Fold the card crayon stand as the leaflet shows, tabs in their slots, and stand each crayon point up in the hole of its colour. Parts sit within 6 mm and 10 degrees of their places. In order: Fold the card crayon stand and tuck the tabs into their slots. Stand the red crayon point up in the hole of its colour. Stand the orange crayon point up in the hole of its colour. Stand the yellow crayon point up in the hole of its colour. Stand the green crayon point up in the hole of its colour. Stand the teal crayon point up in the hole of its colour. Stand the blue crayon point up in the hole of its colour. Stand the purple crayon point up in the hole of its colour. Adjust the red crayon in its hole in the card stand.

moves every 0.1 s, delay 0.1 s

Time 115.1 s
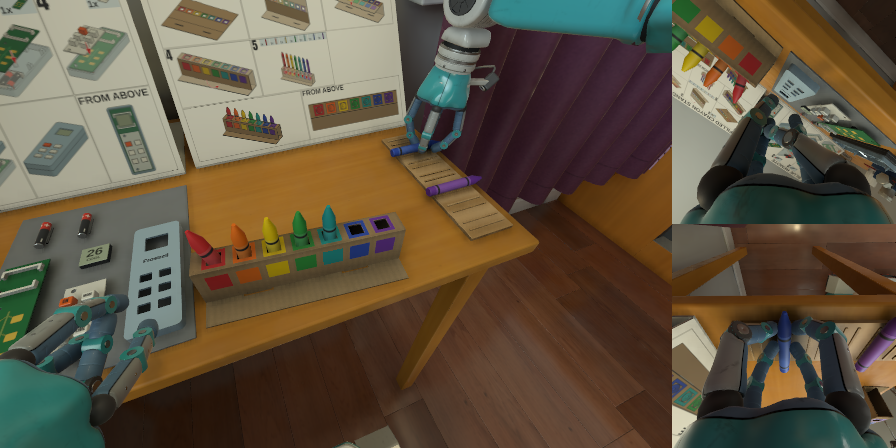C547 R540577366487599496458491410022t500482623i519500623m500518623r484500624e582512305 L453565270491556583506583445000t500478611i518500630m500475630r483500631e391537197 E480547

R500498499t500511495i484500493m500485493r513500493
R500494499i485500493
R500484499r511500494
R500475499
R500476500
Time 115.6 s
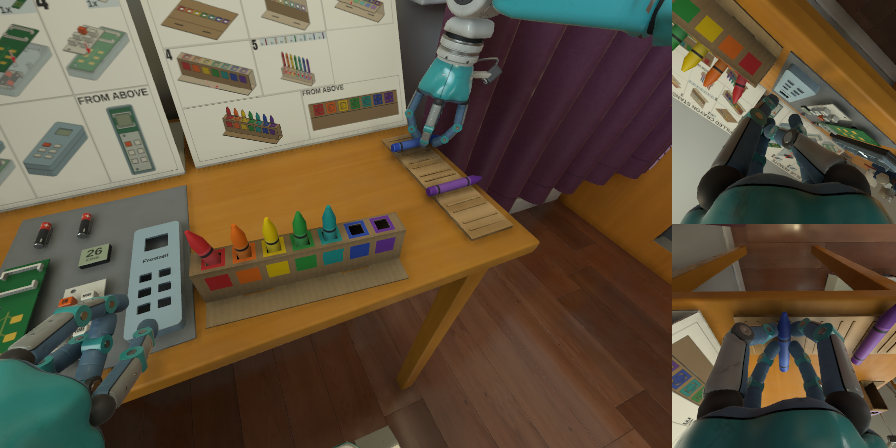C547 R540574365487599495458490410018t500484623i517500623m500516623r485500622e583511305 L453565270491556583506583445000t500478611i518500630m500475630r483500631e391537197 E480547

R501481500
R500489499
R500495499
hold
hold
R498495496504496500500
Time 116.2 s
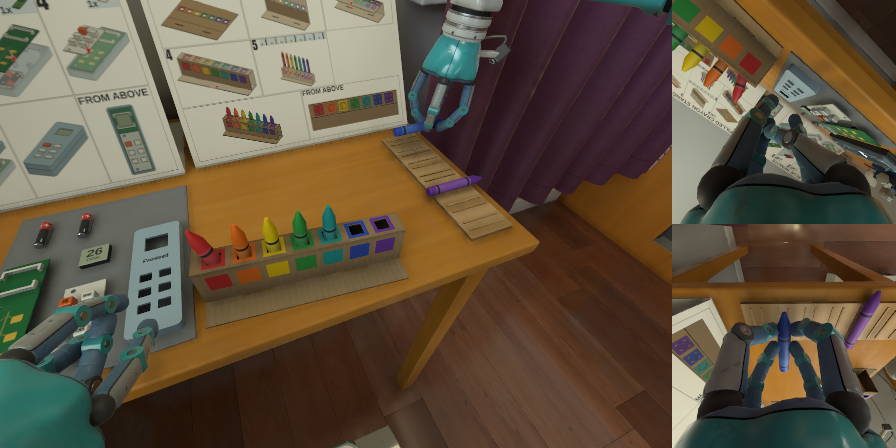C547 R540567365487599495458490410018t500484623i517500623m500516623r485500622e585509306 L453565270491556583506583445000t500478611i518500630m500475630r483500631e391537197 E480547

R495491490510491500500
R493486482516484500500
R490481476522478500500
R487478471527474501500e536506479
R484477466530470501500
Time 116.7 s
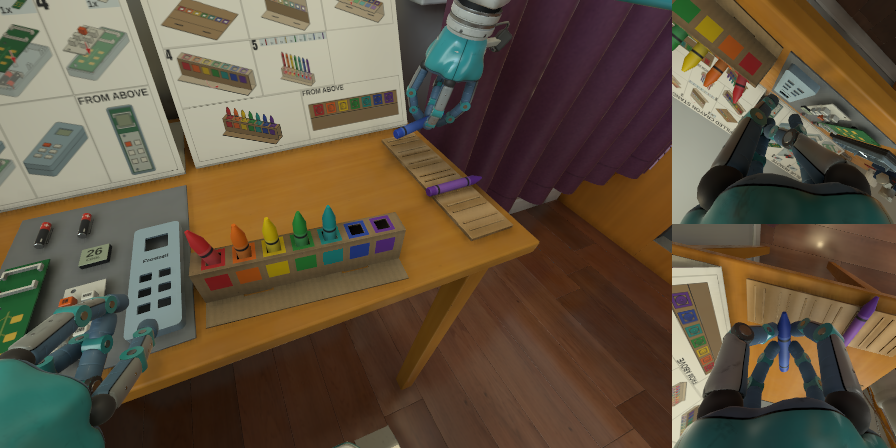C547 R536561359486598516480513403018t500484623i517500623m500516623r485500622e597510301 L453565270491556583506583445000t500478611i518500630m500475630r483500631e391537197 E480547

R482478463532468501500
R481480461533468501500
R480482459533468501500
R480484459532468501500
R480487460532468501500m501486493e520508472
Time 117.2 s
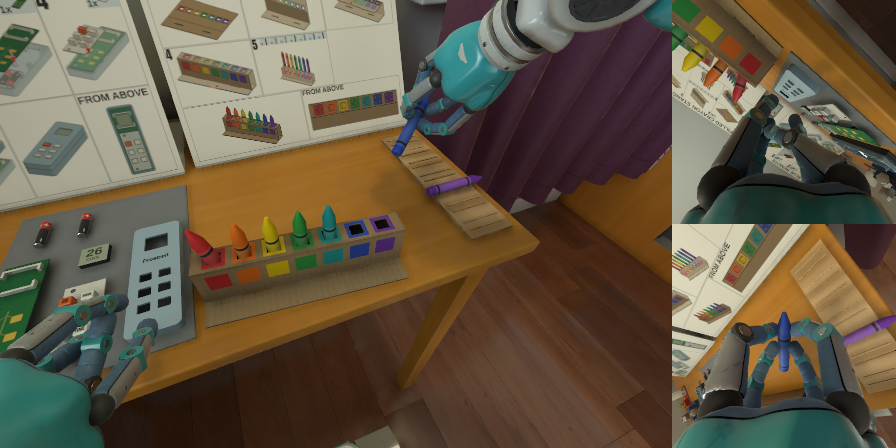C547 R527551342467578554528562427018t500484623i517500623m500516623r485500622e614511288 L453564270491556583506583445000t500478611i518500630m500475630r483500631e391537197 E480547

R480489460533468501500m501486493e517509470
R480493460533469501500m501486493
R480496460533469501500m501486493
R480500462532469501500m502486493
R482503464531470500500m502486493
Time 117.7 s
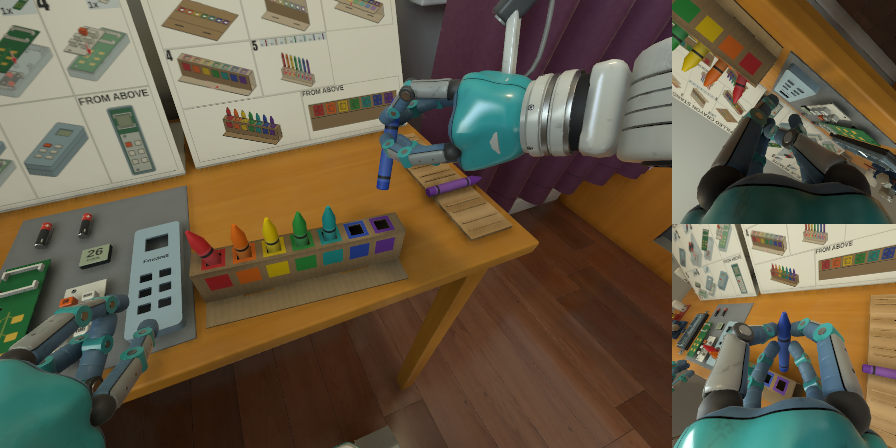C547 R515546320430540559552586502018t500484623i517500623m500515623r485500622e623516273 L453565270491556583506583445000t500478611i518500630m500475630r483500631e391537197 E480547

R485504470525476500500m502486493
R489505478518482501500m502486493
R493505488511490501500m502486493
R497504495504496500500m502486493
R499501499501499500500m502486493
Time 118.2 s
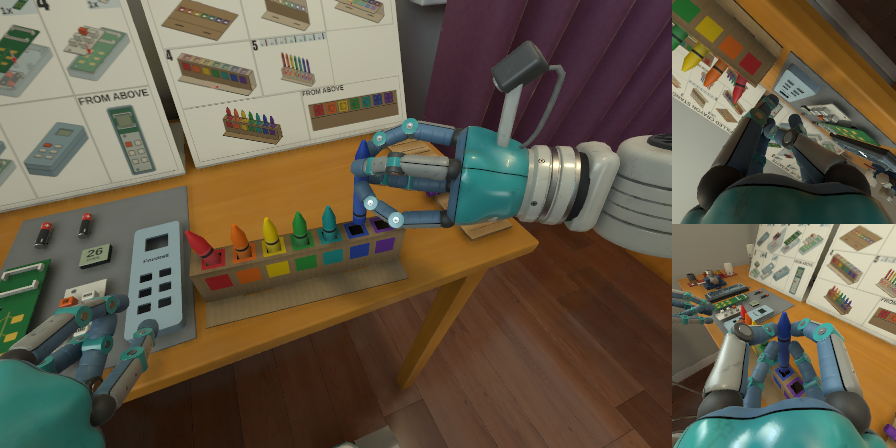C547 R506548304408518536537571560018t500484623i516500623m500515623r485500622e623523263 L453565270491556583506583445000t500478611i518500630m500475630r483500631e391537197 E480547

Rm502486493
Rm502486493
Rm502486493
Ri486499493m502486493
Ri486499493m502486493
Ri486499493m502486493
Ri486499493m502486493
Ri486499493m502487493
R501500500i486499493m502487493
R502502501m502487494r511499495
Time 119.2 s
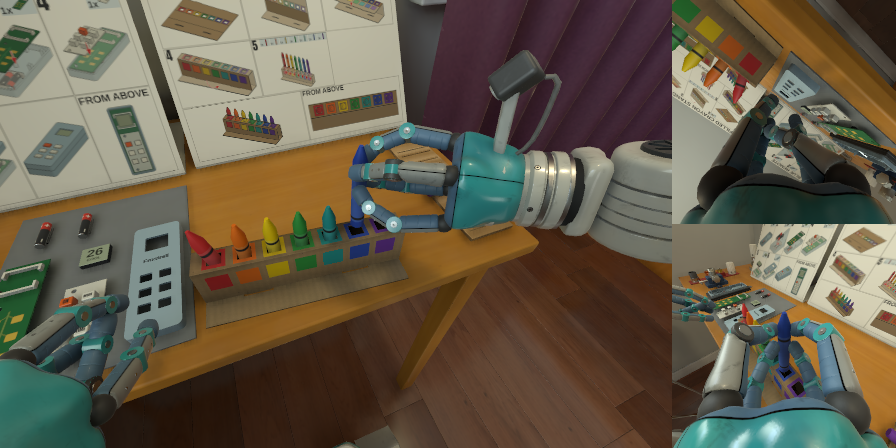C547 R506549303408517535536569562018t500484623i517500623m500515623r485500622e622523263 L453565270491556583506583445000t500478611i518500630m500475630r483500631e391537197 E480547

R502504501i486499493m502487494
R500504500i486499493m502487494
R499505500i486499493m502487494r511499494
R498505501i486499493m502487494r511499494
R499505500i486499493m502487494r511499494
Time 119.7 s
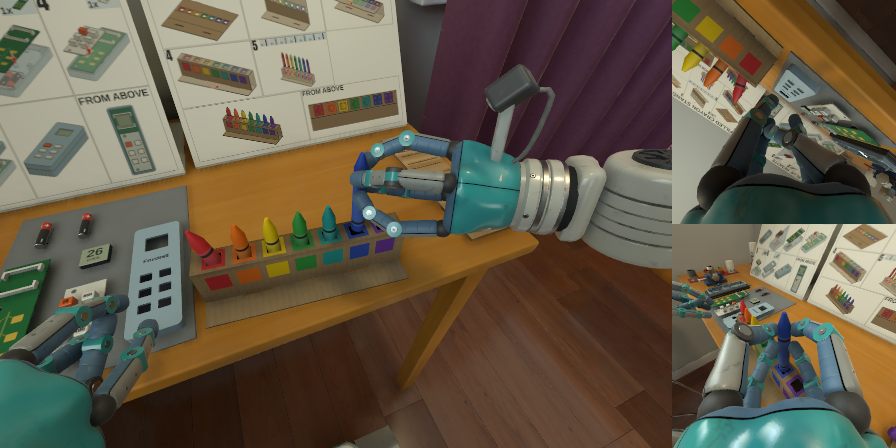C547 R506551303408517535536569562018t500484623i516500623m500515623r485500622e622525261 L453565270491556583506583445000t500478611i518500630m500475630r483500631e391537197 E480547

R501505500m502487494r511499495
R501504499m502487494r511499495
Rm502487494r511499495
R500499500i486499493m502487494r511499494
Ri486499493m502487494r511499494
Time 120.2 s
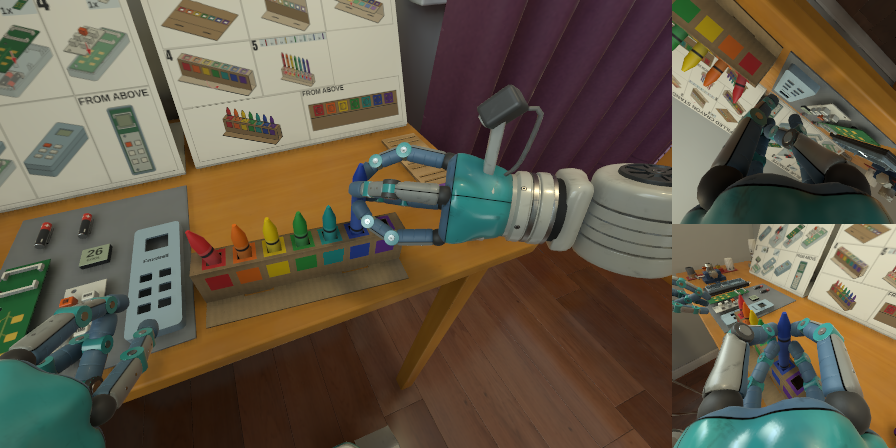C547 R506554304408517535536569562018t500484623i516500623m500515623r485500623e620527259 L453565270491556583506583445000t500478611i518500630m500475630r483500631e391537197 E480547

Ri486499493m502487494r511499494
Ri486499494m503487494r511499495
R500501499i486499494m503487494r511499495
R500506499i486499493m503487494r511499494
R500510500i486499493m503487494r511499494
R501511500i486499493m503487494r511499494
R500509499t500506497i491499496m502492497r507499497
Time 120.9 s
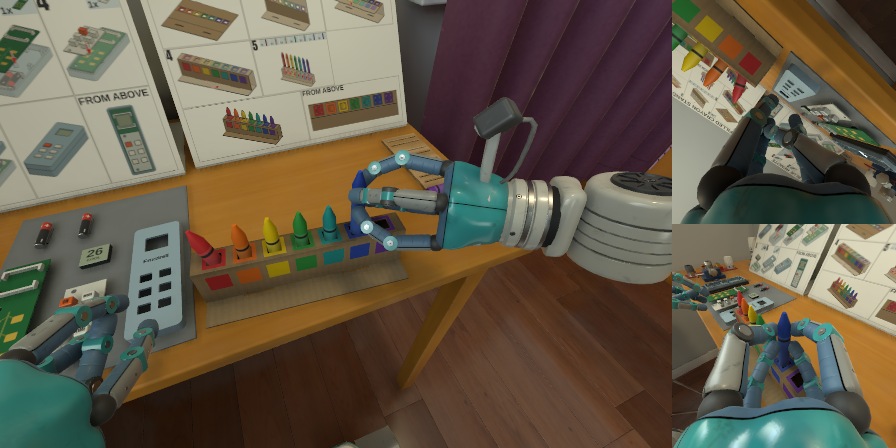C547 R506557304408517535536570562018t500484623i516500623m500515623r485500622e619529256 L453565270491556583506583445000t500478611i518500630m500475630r483500631e391537197 E480547

R500504499t500501500i498500500m500499500r501500500
Rt500499500i501500500m500501500r499500500
Rt500498500i502500500m500502500r497500500
R500499500t500497499i503500499m500503499r496500499
Rt500494499i506500499m500507499r493500500
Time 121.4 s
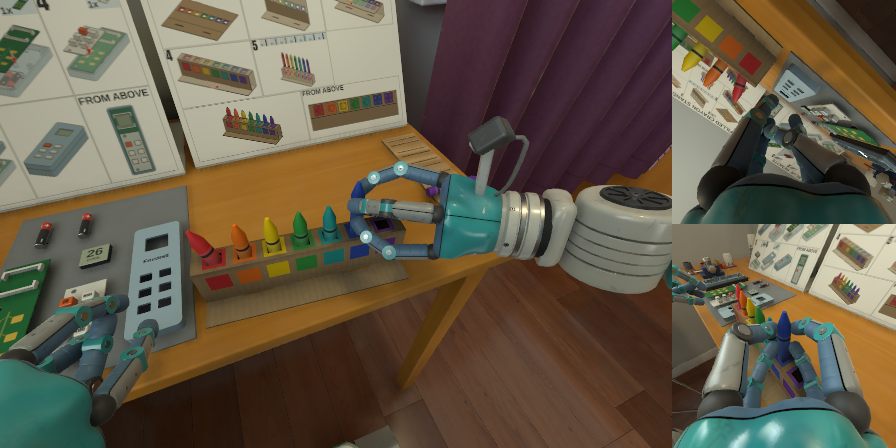C547 R506559303408517535536569562022t500482624i518500624m500517624r483500623e618531254 L453565270491556583506583445000t500478611i518500630m500475630r483500631e391537197 E480547

Rt500493499i507500499m500508499r493500500
Rt500495500i505500500m500506500r495500501
Ri502500500
hold
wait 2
R503498499
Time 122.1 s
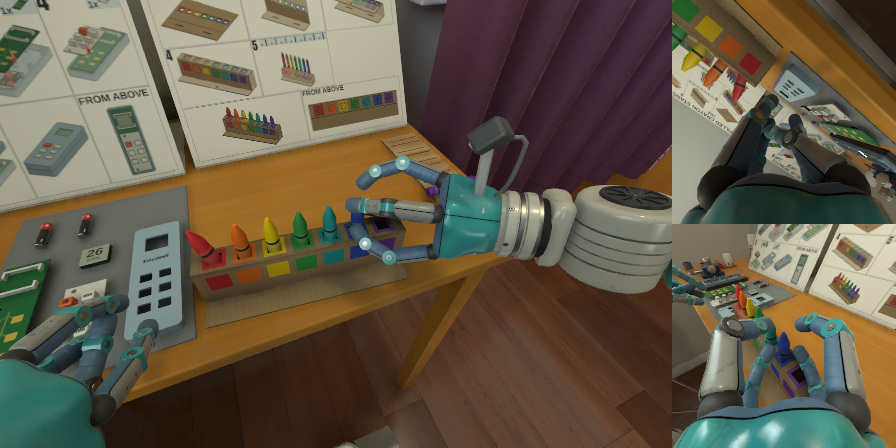C547 R506559303408517535536570562037t500475623i525500623m500525623r476500623e618531254 L453565270491556583506583445000t500478611i518500630m500475630r483500631e391537197 E480547

R506495498t500501500
R511490496
R516485495499501500500
R521483496495505500500
R523482500490510500500t500499500r499500500
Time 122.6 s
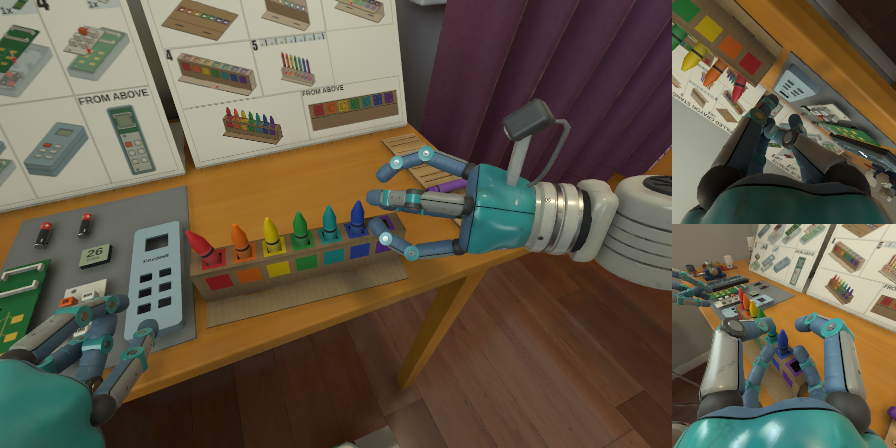C547 R512555302408518536537571560036t500476623i525500623m500525623r476500623e623527253 L453565270491556583506583445000t500478611i518500630m500475630r483500631e391537197 E480547

R522487507482518500500
R519494513474524500500
R517500517470528500500
R517503520469531500500
R517505520468532499500
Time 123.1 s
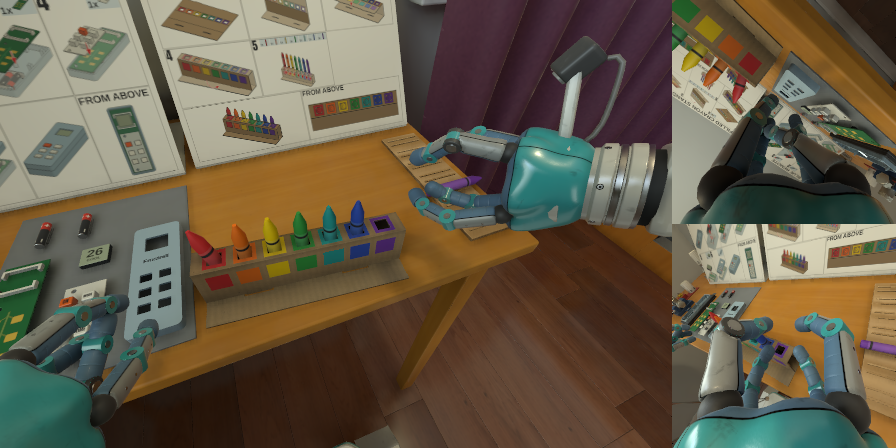C547 R523552309428538558551586506037t500475623i525500623m500525623r475500623e630516258 L453565270491556583506583445000t500478611i518500630m500475630r483500631e391537197 E480547

R516505520467531499500
R516505521467531499500
R517505522467531499500
R518507522467531499500e481505525
R519509523468531499500e480506522
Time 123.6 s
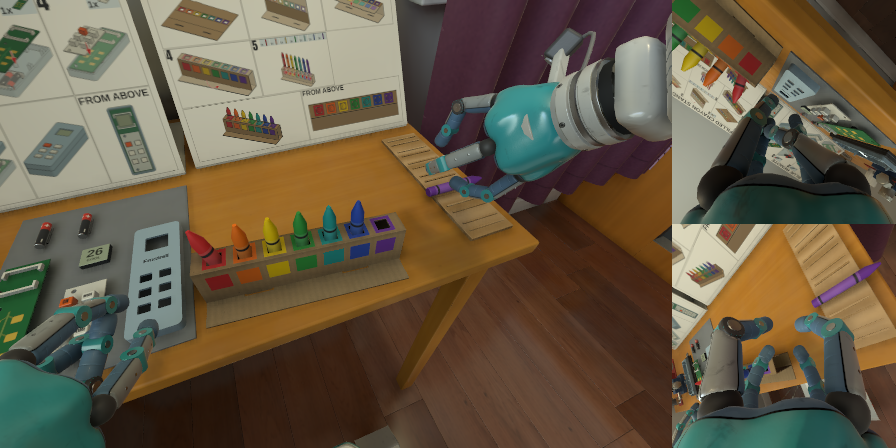C547 R534555320465576555530565430037t500475623i525500623m500525623r475500623e624516271 L453565270491556583506583445000t500478611i518500630m500475630r483500631e391537197 E480547

R519513525468531499500
R520515527467531499500
R521517527468530499500
R520518525471527499500
R516517519477522499500
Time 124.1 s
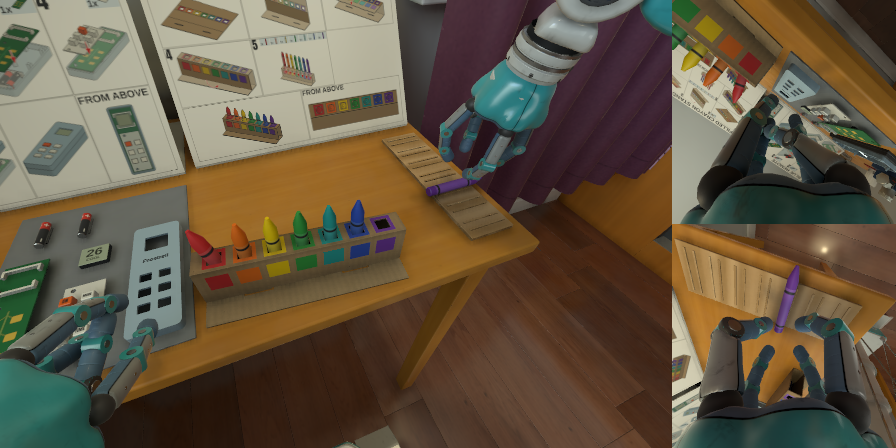C547 R545564334486598513479510403037t500475623i525500623m500525623r475500623e613518283 L453565270491556583506583445000t500478611i518500630m500475630r483500631e391537197 E480547

R512514514484516500500
R507509507492508500500
R503504502
R500501500500501500500
hold
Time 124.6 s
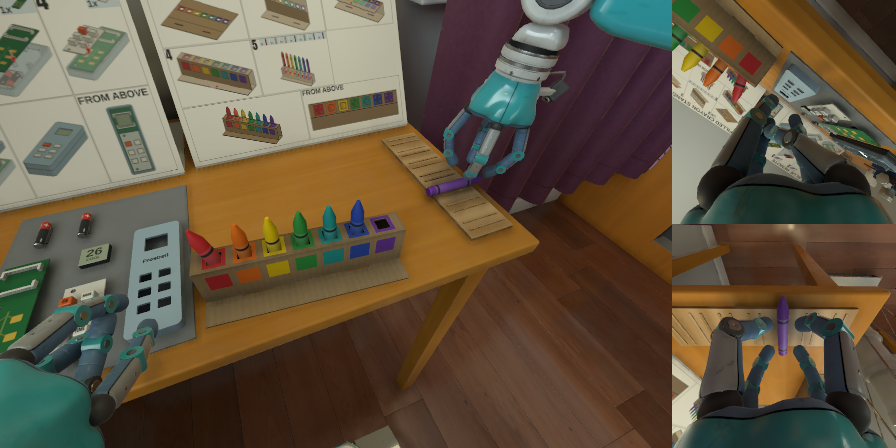C547 R550570338487599495460490409037t500475623i525500623m500525623r475500623e607518288 L453565270491556583506583445000t500478611i518500630m500475630r483500631e391537197 E480547

hold
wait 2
R500503500
R500508500
R500512500500501500500
R501514500t500504500i497500500m500497500r504500500
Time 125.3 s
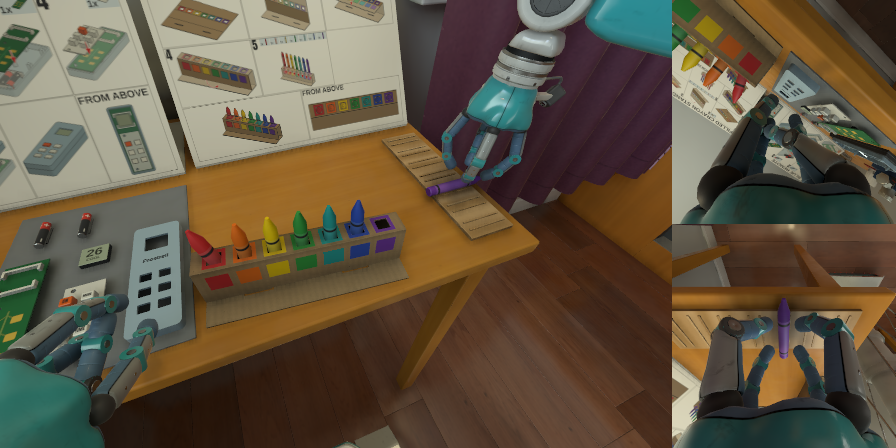C547 R549572339487599495459490409037t500475623i525500623m500525623r475500623e606519288 L453565270491556583506583445000t500478611i518500630m500475630r483500631e391537197 E480547

R501512500i496500500m500496500r505500500 Lt500499498
R500508499t500504500i496500500m500496500r505500500
Rt500504500i496500500m500496500r505500500 Lt500498498
Rt500504500i496500500m500496500r505500500
Rt500504500i496500500m500496500r505500500 Lt500498499
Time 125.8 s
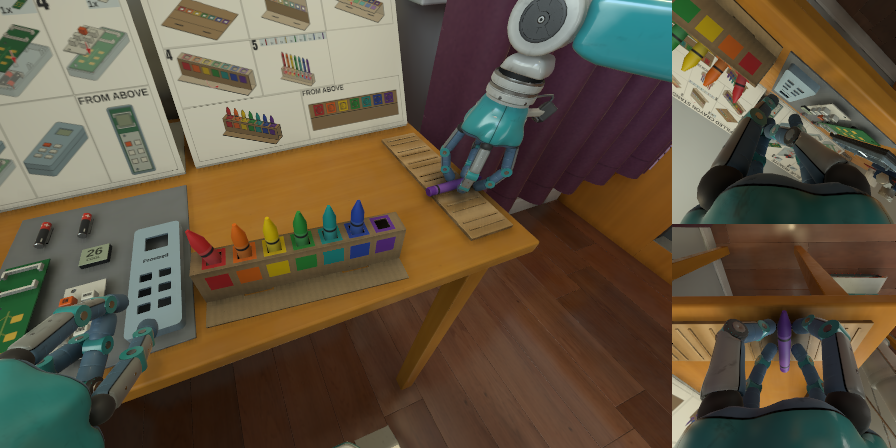C547 R550577339487599496458490410028t500479623i521500623m500521623r480500623e605521287 L453565270491556583506583445000t500479611i518500630m500476630r483500631e391537197 E480547

Rt500504500i496500500m500496500r506500499
Rt500505500i501500500m500495500r504500499 Lt500498498
Rt500502499i497500499m500497499r504500498 Lt500496496
Rt500504497i492500496m500492496r508500496 Lt500498498
Rt500507495i486500493m500487493r513500493
R500498499t500508496i487500494
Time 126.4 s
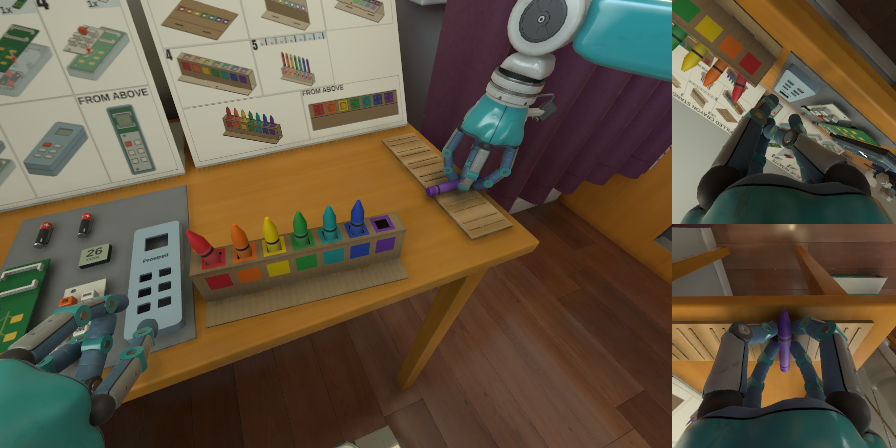C547 R550577339487599496458491410021t500483623i518500623m500517623r484500623e605521287 L453565270491556583506583445000t500478611i518500630m500475630r483500631e391537197 E480547

R500493499e499501500
R500483500e501498501
R500476499
R501476500
R500481500
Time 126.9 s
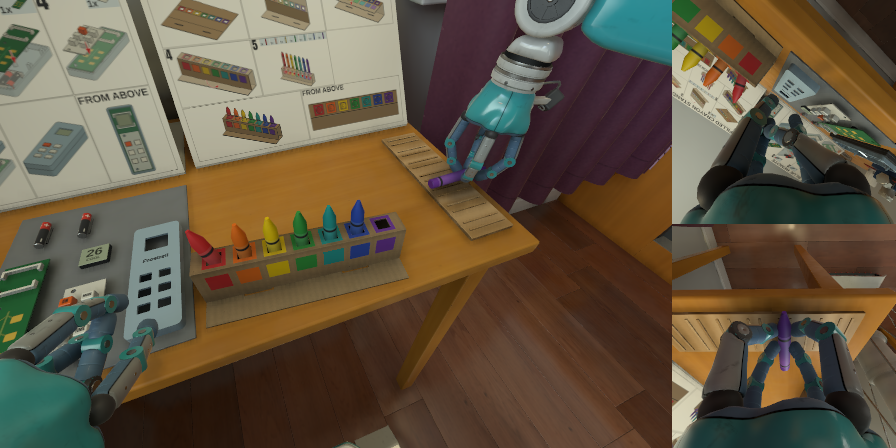C547 R549573339487599496458490410019t500484622i517500622m500516622r485500622e606520288 L453565270491556583506583445000t500478611i518500630m500475630r483500631e391537197 E480547

R500489500
hold
hold
R498495497504496500500
R495490494509490500500
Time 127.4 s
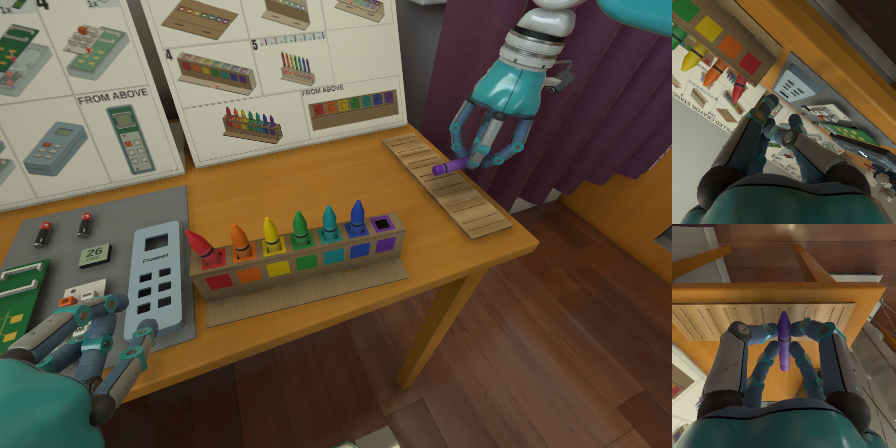C547 R550567339487599495458490410019t500484622i517500622m500516622r485500622e607518289 L453565270491556583506583445000t500478611i518500630m500475630r483500631e391537197 E480547

R491485489517483500500
R487480485524477500500
R484477481529472501500
R483476480531469501500
R481478479532468501500e520496480
